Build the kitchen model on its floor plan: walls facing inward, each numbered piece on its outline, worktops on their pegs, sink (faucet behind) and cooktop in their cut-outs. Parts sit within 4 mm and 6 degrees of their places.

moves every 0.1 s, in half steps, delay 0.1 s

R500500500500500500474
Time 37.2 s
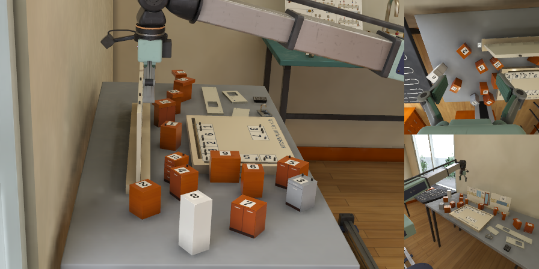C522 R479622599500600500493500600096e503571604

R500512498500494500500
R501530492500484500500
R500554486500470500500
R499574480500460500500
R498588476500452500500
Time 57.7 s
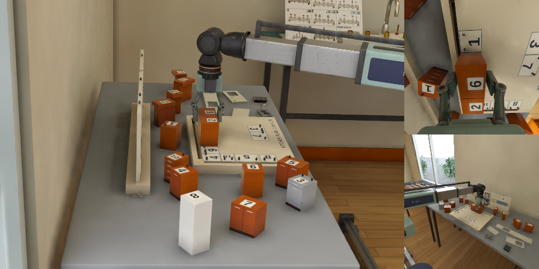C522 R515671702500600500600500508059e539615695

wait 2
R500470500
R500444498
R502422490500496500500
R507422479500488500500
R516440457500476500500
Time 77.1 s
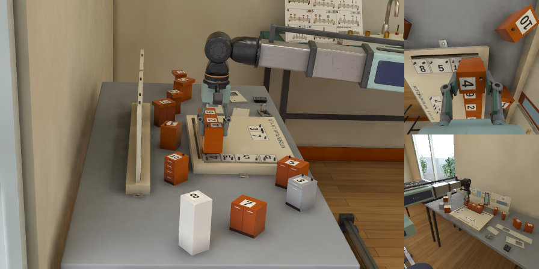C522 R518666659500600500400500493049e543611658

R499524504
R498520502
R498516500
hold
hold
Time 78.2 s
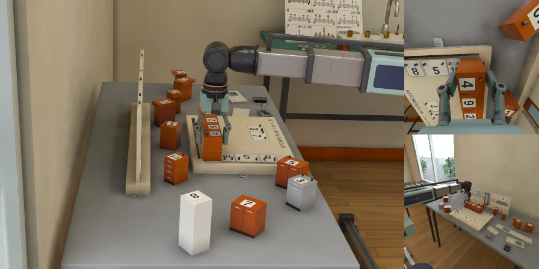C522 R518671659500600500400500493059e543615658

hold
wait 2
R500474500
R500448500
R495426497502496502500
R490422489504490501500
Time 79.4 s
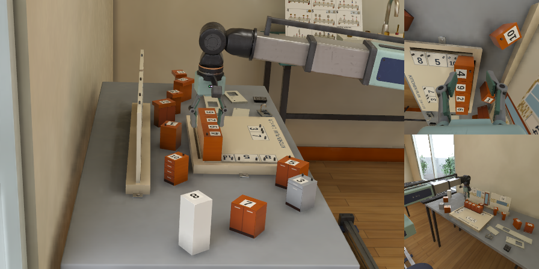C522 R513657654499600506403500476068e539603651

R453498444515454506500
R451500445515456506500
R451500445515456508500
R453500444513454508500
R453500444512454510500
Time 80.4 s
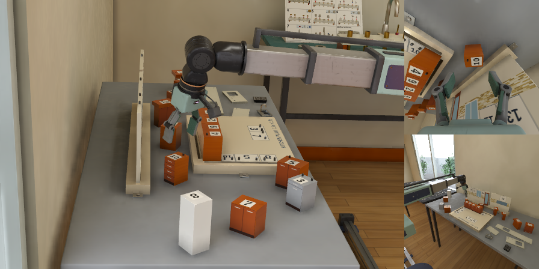C522 R496661634482597518431500428070e531607627

hold
hold
hold
hold
R502522502
R502544502
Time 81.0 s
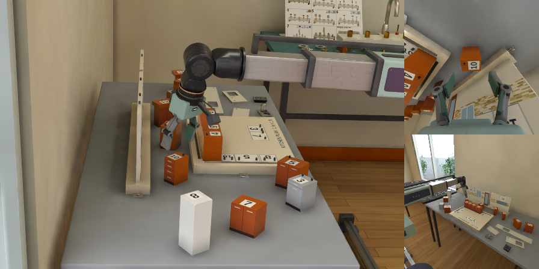C522 R495663633481597517432500427070e531610627

R502562502500502502500
R500564500
R500558500
R500546500500500500500
R500530500
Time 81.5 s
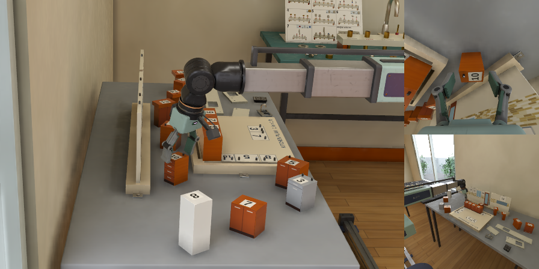C522 R496674633481597518432500427070e531620627

hold
hold
R500500500500500500460
R500500500500500500460
R500500500500500500460
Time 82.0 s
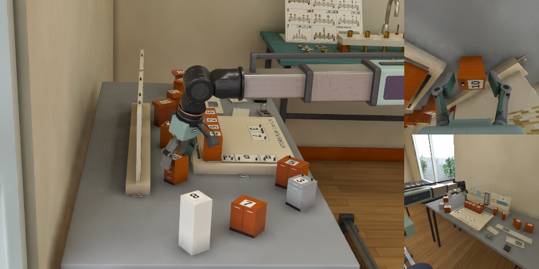C522 R496677633481597517432500427065e531621627

R500500500500500500460
R500500500500500500490
R500500500500500500490
R500500500500500500490
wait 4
R500470500500502500500
R502442502500506500500
R509424509500518500500
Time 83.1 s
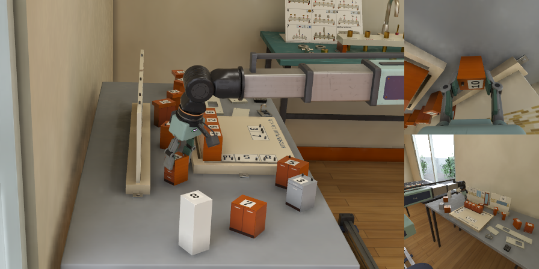C522 R496675633481597518431500427049e531618627

R518424515500532500500
R523434519500544500500
R527442520500550500500
R528448522502552500500
R530452522502552500500
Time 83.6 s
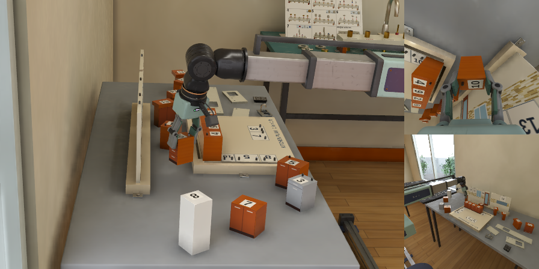C522 R499661636486597521416499446049e532607627

R528452522500552500500
R530452522500552500500
R528452522500552500500
R528452522500552498500
R528452522500552498500
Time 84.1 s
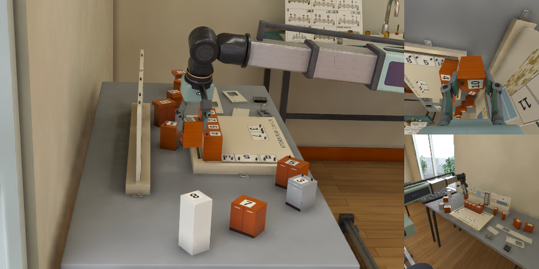C522 R504653640493597525403499475049e533601629

R528456522500554498500
R530462522500554500500
R530470522500552500500
R530478522500552500500
R528486522500552500500
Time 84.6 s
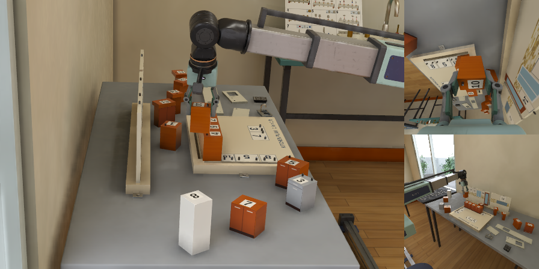C522 R510645645503597526401500511049e533593633

R527492520500552500500
R527496520500552500500
R527498520500552498500
R528500522502552498500
R528500522502552498500
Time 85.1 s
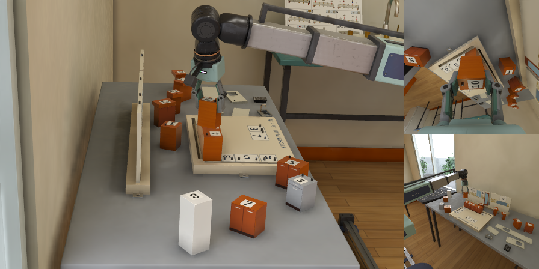C522 R516643649512597522412500548049e534592639

R529500520500552500500
R529500520500552500500
R530498522500552500500
R528500522500552500500
R527502520500552500500
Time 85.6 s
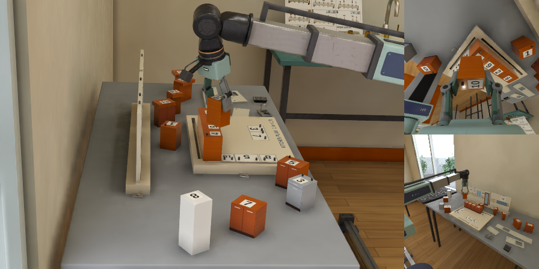C522 R521643653519597518432500573049e535592644

R527504520500554500500
R527508520500554500500
R527510520500552500500
R527514520500552500500
R527518520500550500500
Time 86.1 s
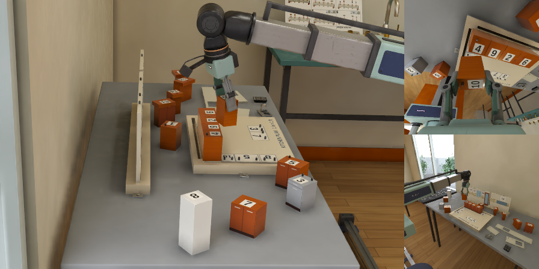C522 R526644657524597510462500593049e537593651

R525530519500546500500
R518556513500536500500
R511584508500524500500
R505590505
R502580502
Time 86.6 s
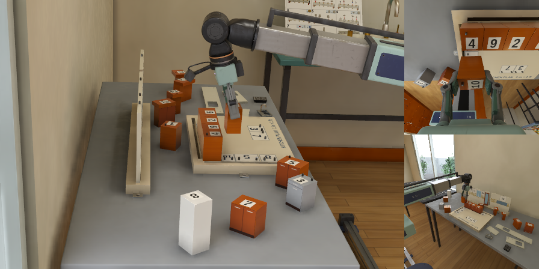C522 R531654660526597502491500600049e541603658

R502550500
R500526500
R500510500
hold
hold
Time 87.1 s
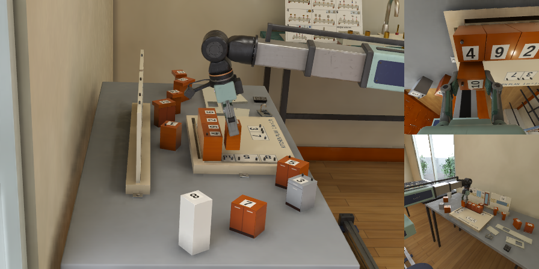C522 R531662661526597502493500600049e541609658

hold
R492520499
R486536498
R486542498
R490534499
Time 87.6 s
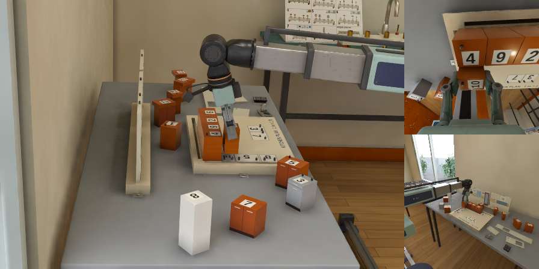C522 R530666660526597502492500600049e540611658

R496524499
R500520498
hold
R500508500
R500502500
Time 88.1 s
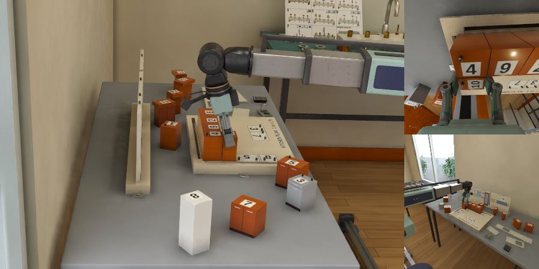C522 R529670660526597502492500600049e539616657

hold
hold
R500502500500500500510
hold
hold
hold
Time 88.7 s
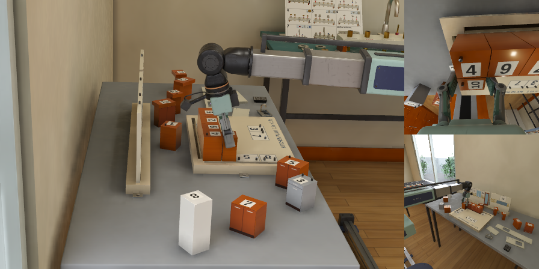C522 R529671660526597502492500600059e539616657

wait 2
R500470500
R498442500
R489422508498504502500
R475424520499508504500
R446444542499514510500
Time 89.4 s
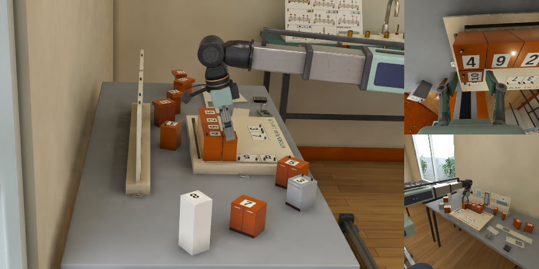C522 R529664660526597502493500600059e539610658

R416468563500522516511
R395486580501528520500
R382496588501532522500
R376500593502532524500
R376504593504532524500
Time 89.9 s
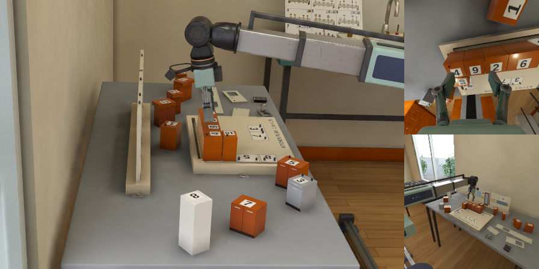C522 R513657672516599499507500600070e529603669

R388510587503530522500
R402518575505526519500
R429532555504520514500
R454542533503512510500
R478536517
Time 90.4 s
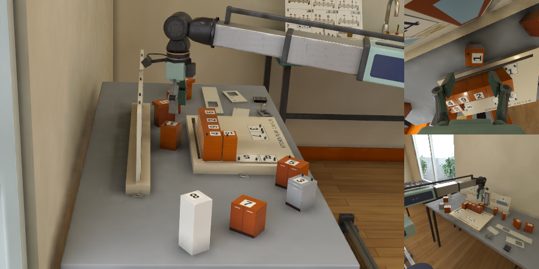C522 R492659688502600499526500596070e515604683

R491522507
hold
hold
hold
hold
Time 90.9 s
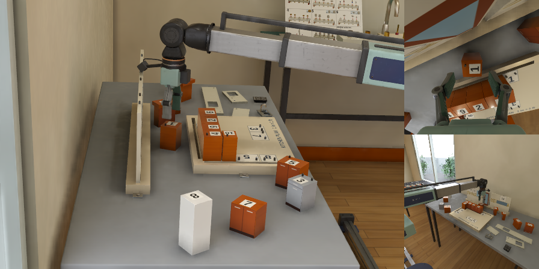C522 R489664690500600500529500596070e513608685

R500522500
R500544502
R500560502
R500564502
R500556500
R500546500
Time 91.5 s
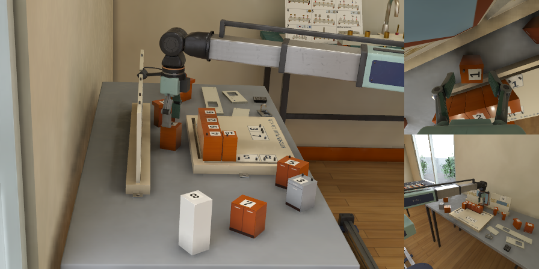C522 R489671690500600500529500596070e514615685

R500528500
R500516500
hold
R500502500500502500460
R500500500500502500460
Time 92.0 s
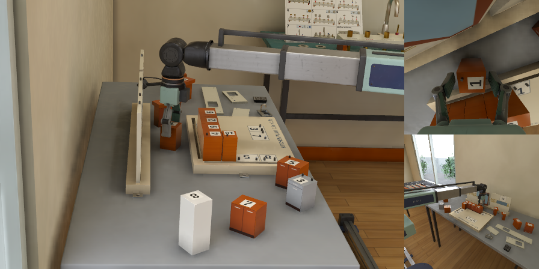C522 R489678690500600500529500596070e514620685

R500500500500500500460
hold
R500500500500500500460
R500500500500500500490
R500500500500500500490
R500500500500500500490
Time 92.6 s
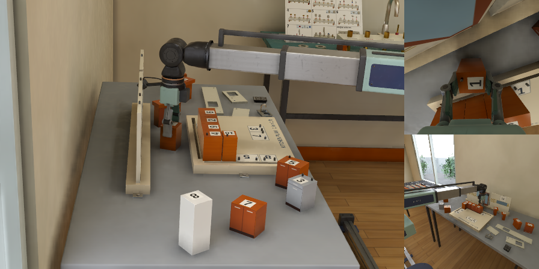C522 R489678690500600500529500596049e514620685

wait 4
R500472502
R503442504500504500500
R510408513500516500500
R520390523500528500500
R529384534500538500500
R534386539500544500500
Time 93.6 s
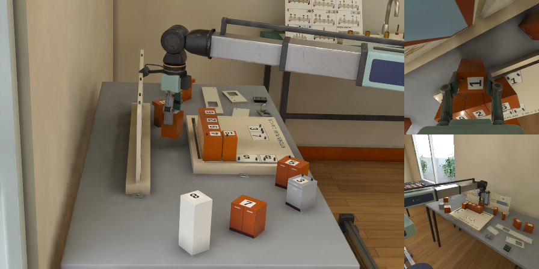C522 R491664693500600500538500593049e516606688

R536398539500548500500
R536412541500550500500
R534440541500550500500
R534466541500550500500
R534486541500550500500
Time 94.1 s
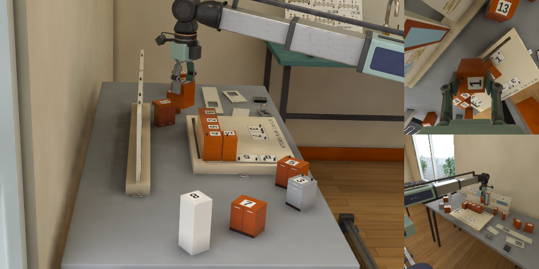C522 R497647700500600500563500578049e521594693

R537494543500550498500
R537498543500550498500
R537500543500550500500
R537502543500550500500
R537502543500550500500
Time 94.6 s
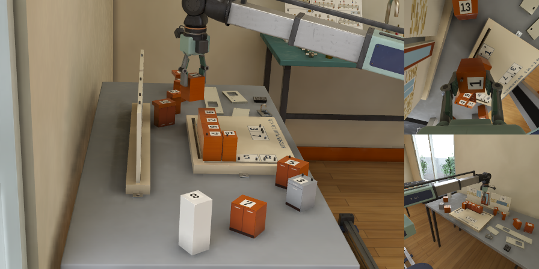C522 R504645708500600500585500552049e527592701

R534504541500550500500
R534508541500548500500
R532516538500546500500
R529530534500540500500
R522556525500530500500
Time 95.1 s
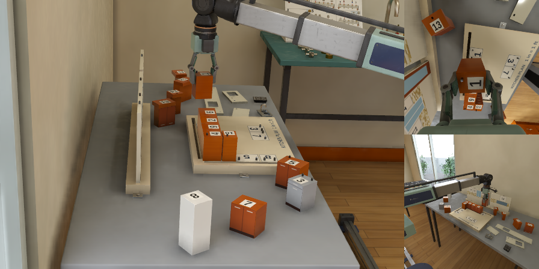C522 R511646716500600500598500521049e534593708

R515580516
R507586507
R503574504
R500548502
hold
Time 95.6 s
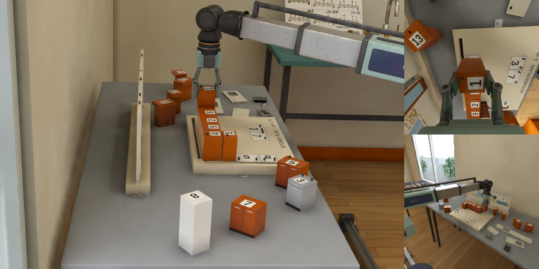C522 R514660720500600500600500508049e537605710

hold
hold
hold
R501520492502502500500
R502538484
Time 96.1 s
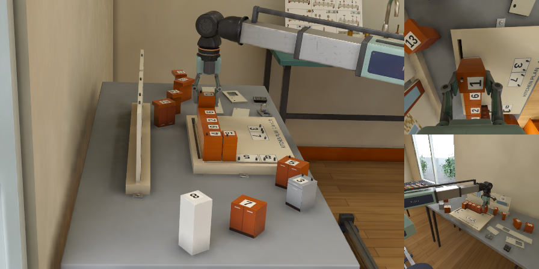C522 R514663720500600500600500508049e537608711

R502544484
R501534490
R499524496
R498520498
hold
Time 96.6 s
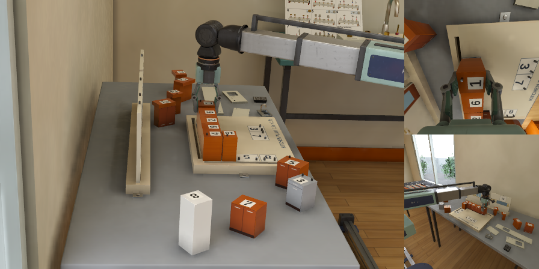C522 R514670718500600501600500507049e537613708

R500508500
hold
hold
R500502500500500500510
hold
hold
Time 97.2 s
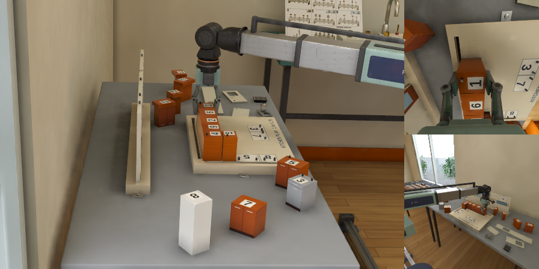C522 R514671718500600500600500507049e537615708

hold
hold
hold
R500470500
R500442502
R502424512
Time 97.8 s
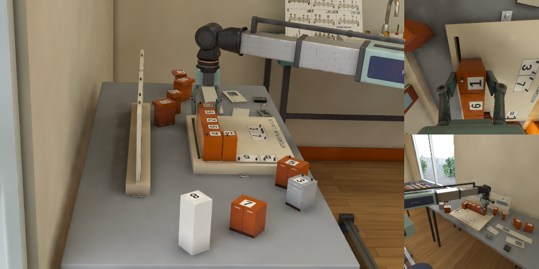C522 R514669718500600501600500507059e537612708

R502426530
R505450564
R506476598500500500505
R511498626
R513512640
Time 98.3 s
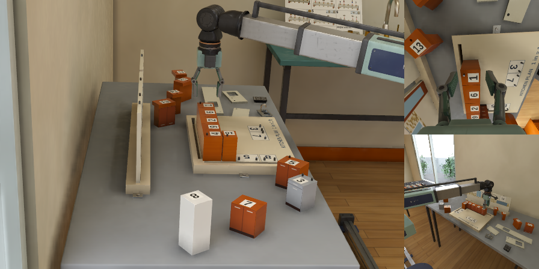C522 R514659725500600501600500507059e537604715

R514520646
R514522650
R512522650
R512524652
R512524650
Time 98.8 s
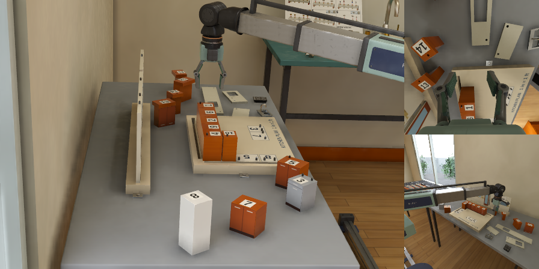C522 R517662757500600500600500507064e538607746

R514524650
R514524650500500500500
R514524648
R512528638
R510536620
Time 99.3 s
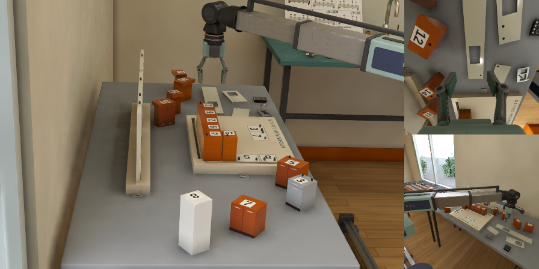C522 R519667786500600500600500507064e539611773

R509544586
R506550554
R502538526
hold
hold
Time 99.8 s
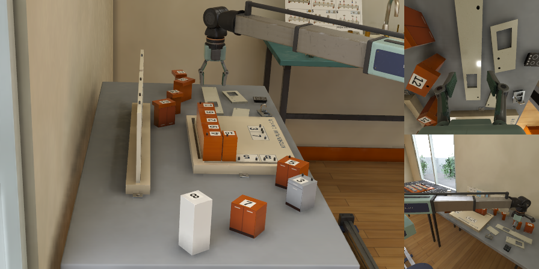C522 R520675800500600500600500507064e539618783

hold
hold
R500522500
R500542500
R500558500
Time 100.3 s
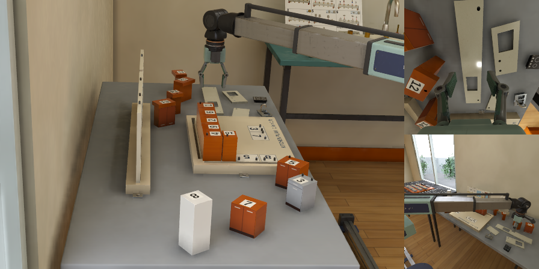C522 R520678800500600500600500507064e539621783

R500558500
R500550500
R500542500
R500528500
hold
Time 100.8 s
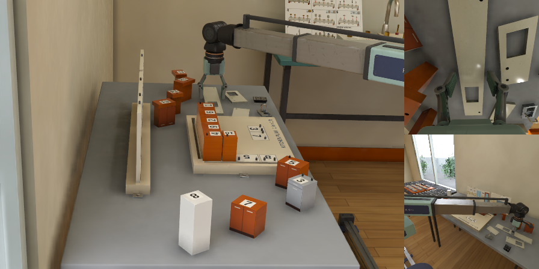C522 R520687800500600500600500507064e539628783

hold
R500502500500500500460
R500500500500500500460
R500500500500500500460
R500500500500500500490
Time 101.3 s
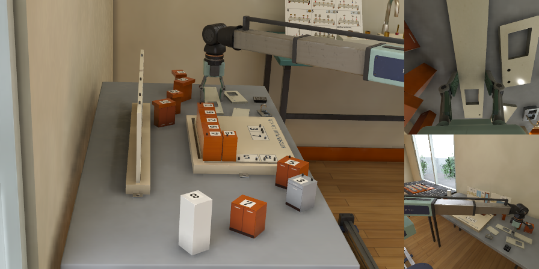C522 R520688800500600500600500507053e539630784

R500500500500500500490
R500500500500500500490
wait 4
R500470498500498500500
R501438494500494500500
R501406478500482500500
R500390460500470500500
R498394446500458500500
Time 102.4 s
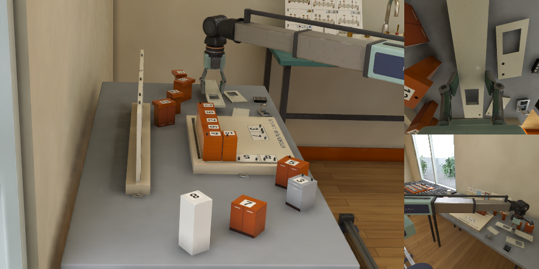C522 R520677798500600500599500515053e539620781

R497406438500452500500
R499434436500448500500
R498458434500448500500
R498476434500448500500
R496484434500448500500
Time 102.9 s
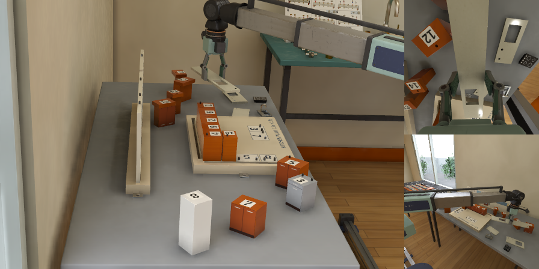C522 R520664787500600500590500544053e539609772

R498490434500448500500
R498492434500448500500
R498492434498448500500
R496490434500448498500
R499490436500448498500
